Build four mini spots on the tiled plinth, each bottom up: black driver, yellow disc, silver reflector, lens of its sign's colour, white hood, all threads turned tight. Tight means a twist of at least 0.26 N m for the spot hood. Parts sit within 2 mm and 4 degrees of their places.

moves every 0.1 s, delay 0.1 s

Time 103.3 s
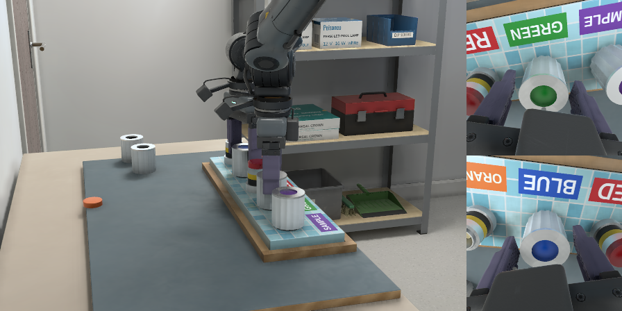C517 R506599573500600500551500414070e543514640 L517599527500600500489500401070e541486463

hold
R500500500500477500500e495502504 L500500500500477500500
R500500500500454500500 L500500500500454500500
R500500500500446500500 L500500500500446500500
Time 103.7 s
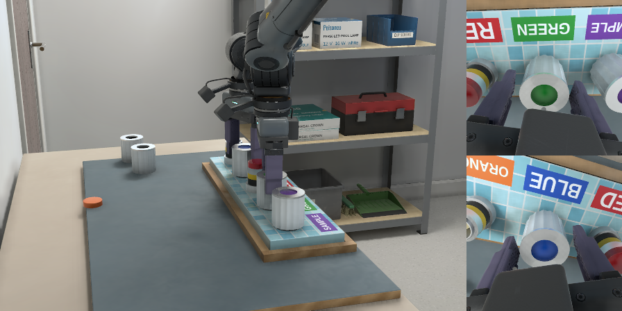C517 R506598573500600500570500428070e542514641 L517599527500600500512500401070e542487464

R499500501500445500500e470510524 L500500500500445500500
R500500500500445500500 L500500500500445500500
R500498500500448499500 L500500500499445500500
R500486500500463499500 L500500500499445500500
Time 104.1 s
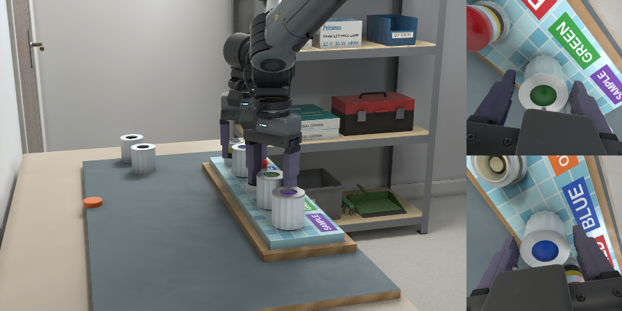C517 R506599573499600501600501504070e530518650 L517599527500600500582500443070e550488465

R496476503500479500500 L500500500500445500500
R484476513500486500500 L500500500500445500500
R470482524500487499500 L500500500500445500500
R460492531500487499500 L499500502500445500500
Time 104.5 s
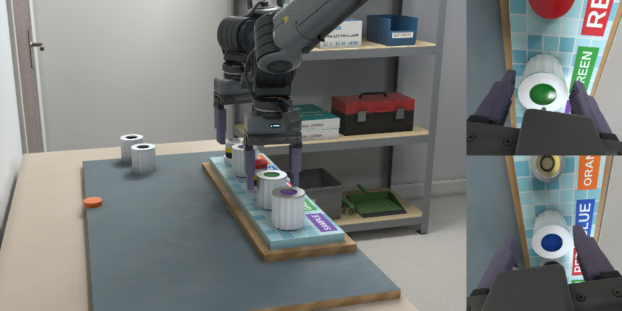C517 R501589577499600501593500537070e520519658 L518598527500600500597500523070e558490469

R459500533500487500500 L500498500500449500500
R458503533500487500500 L500488500500466500500
R457504533500486500500 L496476501500484500500
R457505533500486500500 L482472504499492499500
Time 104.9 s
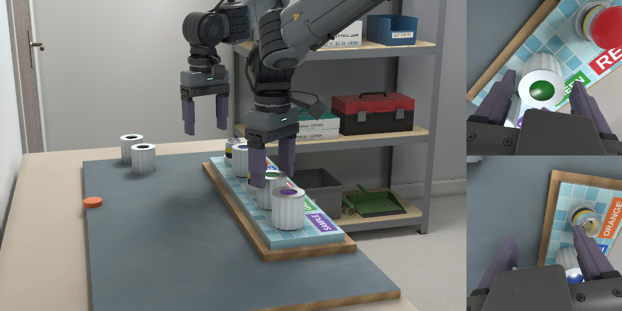C517 R483589591500600500583499556070e524517667 L517595527500600501566499575070e566492472

R457505533500487500500 L467476508499494499484e485522517
R456505534500487501500 L456487512500494500500e475531526
R457505534500487501500 L451499513500494500500
R459505534500486500500 L450508514500494500500
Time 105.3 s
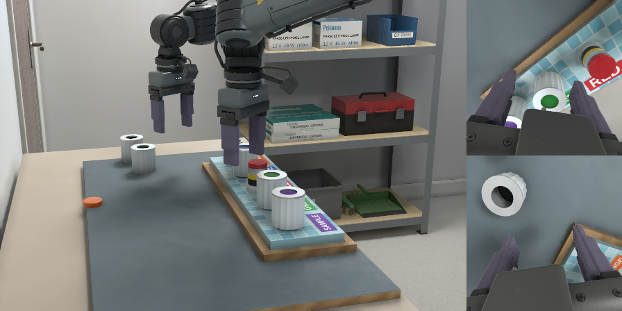C517 R462592608500600500568500574070e531517662 L500587532501600500557499582055e557503483

R457505534500486500500 L450510514500494500500
R457507533500487501500 L451511513500494500500
R460509532501487501500 L451512514500494500500
R470512524501487500500 L452514514499494500500
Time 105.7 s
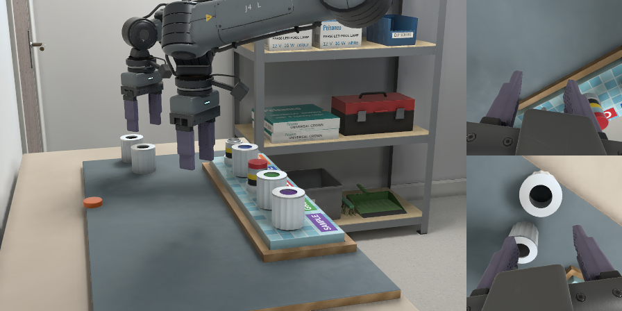C517 R444595622500600500551500586070e525519656 L478592538501600501549499587054e540512495

R481514514500488500500 L451514513499494500500
R492511506500492500500 L452514512500494500500
R498506502 L453515512500493501500
L453515513500493501500
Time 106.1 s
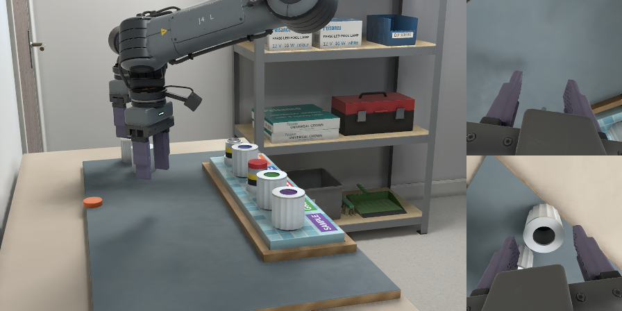C517 R439599626500600500540500592070e521519655 L459598543501600500541499591054e527513503

R501501500 L453516513500494500500
L452517513500494500500
L455518512500494501500
R500500500 L466519509500494501500
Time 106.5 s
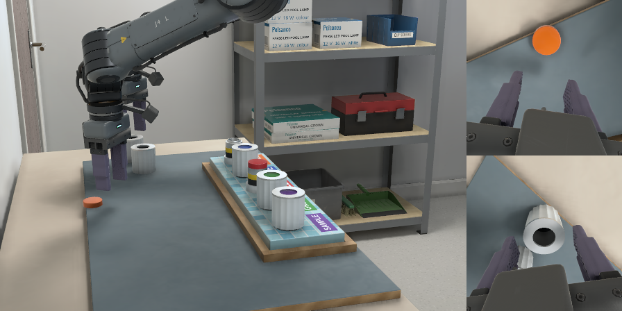C517 R439600626500600501540499592070e521519655 L438605549501600500532499595054e507510514

L478517505500494501500
L490512502500496501500
L498507500
hold
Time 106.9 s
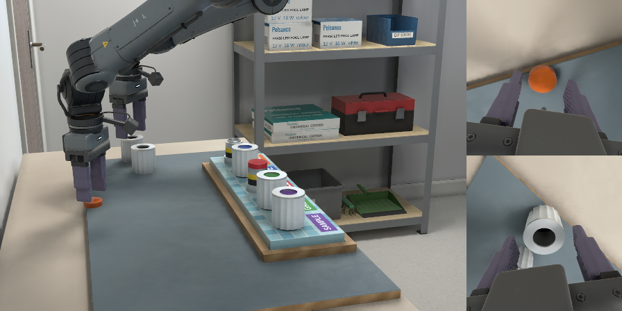C517 R439600626500600501540499592070e521519655 L430612551500600500526500597054e495505524

hold
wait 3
L501501500
hold
hold
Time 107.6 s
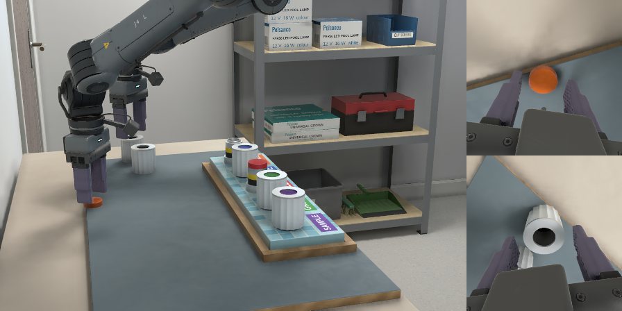C517 R439600626500600501540499592070e521519655 L430612551500600500526500597054e495505524

hold
R500508500 L499503499
R500515499e494500503 L499507499
R500515499 L499507500
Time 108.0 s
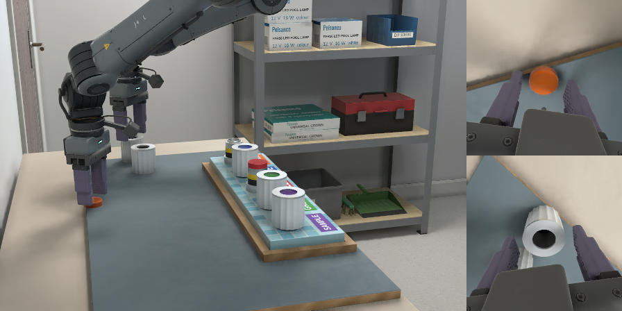C517 R439602626500600501540499592070e520519655 L430613550500600500526500597054e495505525

R500512501500500500476 L500505500500500500475
R500508500 L500503499
hold
hold
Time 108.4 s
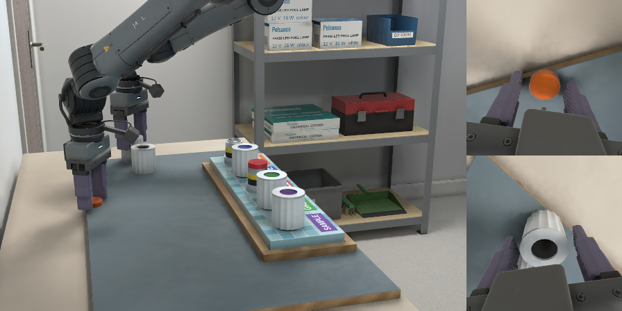C517 R439607626500600501540499592070e518519656 L430615550500600500526500597052e493504527

L500500501
hold
hold
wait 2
R500487500 L500487500
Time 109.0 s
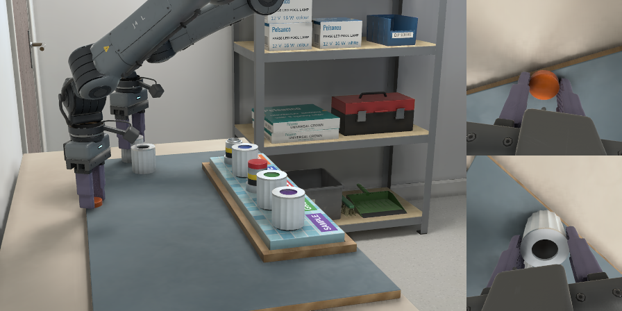C517 R439607626500600501540499592054e518519656 L430615551500600500526500597037e493504527

R500472500500499500500 L500473500
R500460499500492500500 L500461499500500499500
R500452500500484500500 L500453500
R500453501500481500500 L499454500e508504491
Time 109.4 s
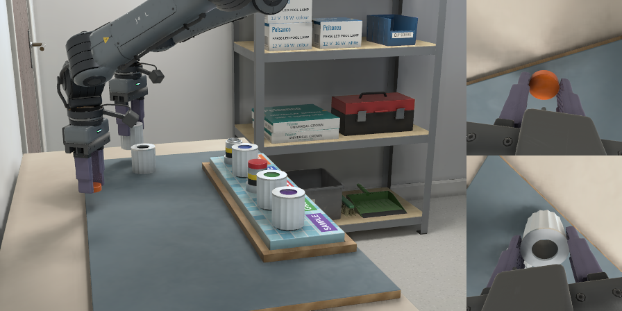C517 R439596626500600500535500594054e521519656 L430605551500600500526500597037e498506521

R500462500500482499500 L500462499
R500479500500489499500 L500478498
R499493500500496500500 L500493500
hold
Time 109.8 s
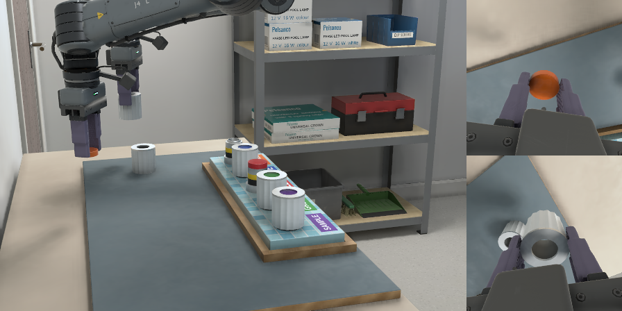C517 R439580626500600500512500599054e525519653 L430589550501600500526499597037e501508519

R500500500
B500499500
B500491500
B500476500
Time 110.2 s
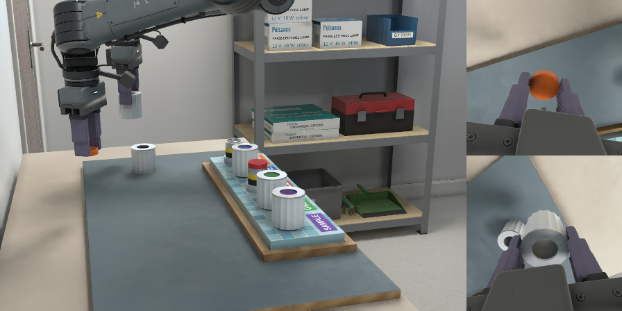C517 R439580626500600500511500599054e525519653 L430589551501600500526499597037e500508519

B500461500
L499500504 B500452500
B500450500
B500456500
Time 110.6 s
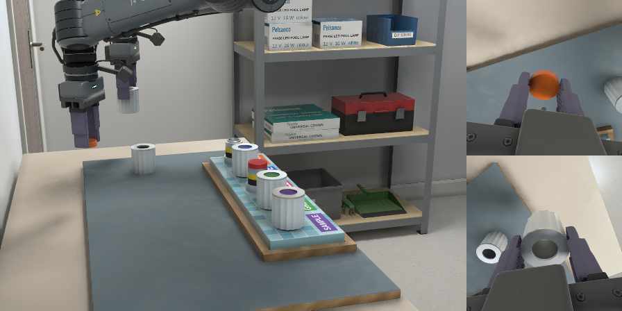C517 R435580644500600500511500599054e521519667 L426589568501600501526499597037e497508533

B500469500
B500486500
hold
hold
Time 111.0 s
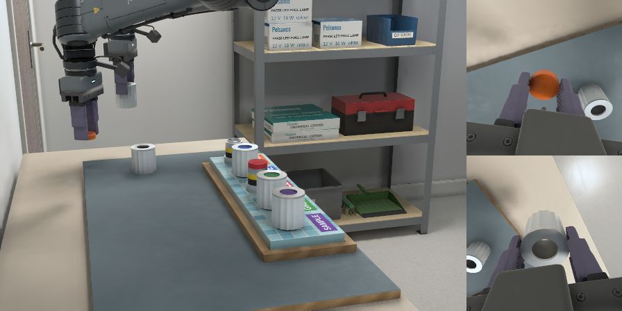C517 R432579655500600500511500599054e518519681 L423589580501600500526499597037e493508548

R500500500501500500500
hold
hold
hold
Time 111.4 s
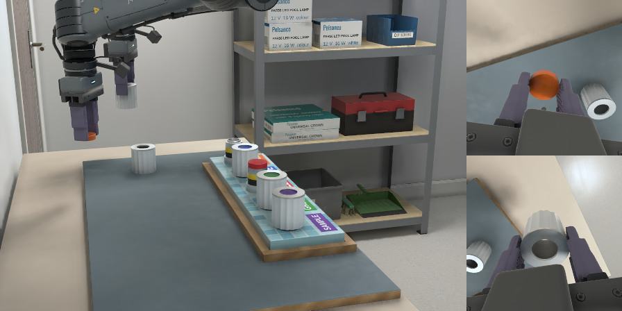C517 R432580654500600501511499599054e518519681 L423589578501600500526499597037e494508547

L511495503500495500500
L523491506500489500500
L537494508500487500500
L546496510500487500500e549521516
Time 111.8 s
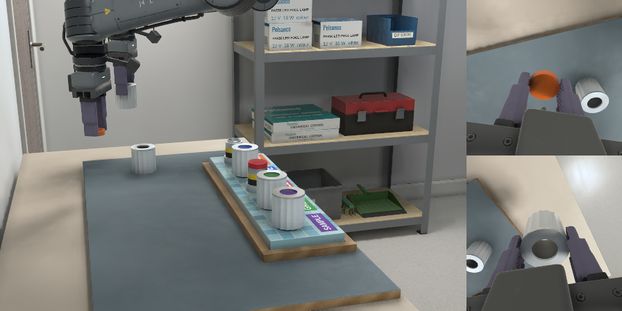C517 R432580654500600501511499599054e518519681 L430586580501600501515499599037e499511548

L551499512500487499500e556519520
L551501512500487499500
L551501511499487500500
L550502510499486500500
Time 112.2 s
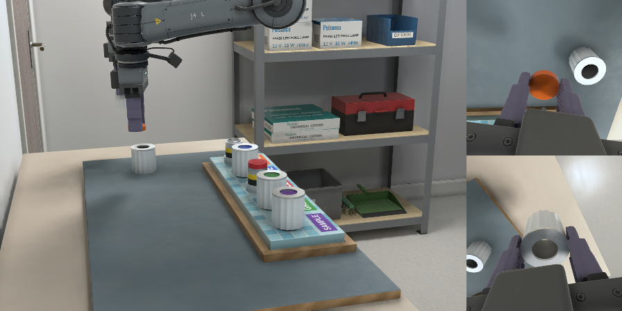C517 R432580654500600501511499599054e518519681 L451586585501600501496499600037e522518555

L551503511500487499500
L550503512500487500500
L550504512500487500500
L550505511500487500500
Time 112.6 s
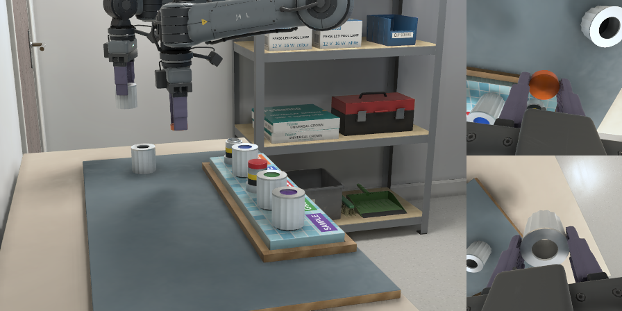C517 R432580654500600501511499599054e518519681 L474587590501600500475500597037e543519551

L549506512501487500500
L547508511501487500500
L539509509500487500500e501491468
L528508506500488500500e496493477
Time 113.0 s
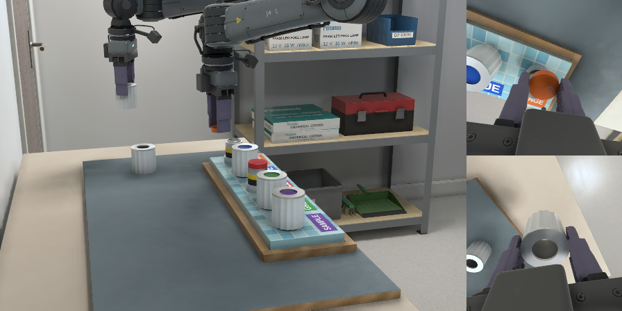C517 R432580654500600501511499599054e518519681 L495590595501600500456500590037e552515535

L515506503e497496488
L506504502501498499500e498498496
L501502501e498500500
L499501500500500500500
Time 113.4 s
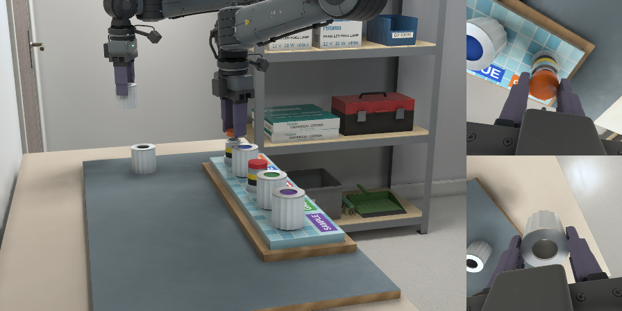C517 R432580654500600501511499599054e518519681 L501592596501600501448500586037e551513528

hold
L500500500
hold
L500505501
L500509500
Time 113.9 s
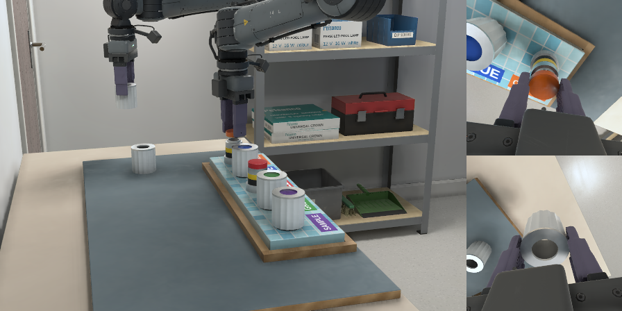C517 R432580654500600501511499599054e518519681 L501592596501600501449500586037e550513528

L499508499
L500505500500500500517
L500503500
L500502500
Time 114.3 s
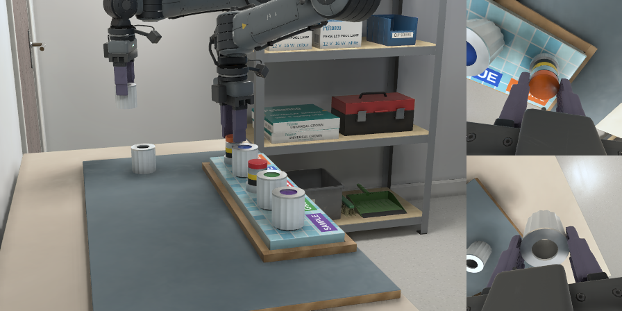C517 R432580654500600501511499599054e518519681 L501595596501600500449500586037e548513527

hold
hold
hold
hold
